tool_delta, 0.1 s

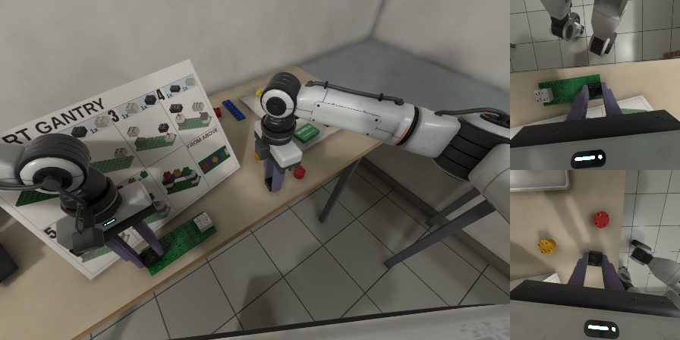R 47 473 335, 0 100 0, 43 0 -91, 31. L -223 464 142, 10 99 -13, -79 0 -62, 30. Base. Head -6 52. Camera 1292, 0 78 62, 100 0 0

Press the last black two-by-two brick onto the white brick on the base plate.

R500500500500500500485 L500500501500500500518 B500500500
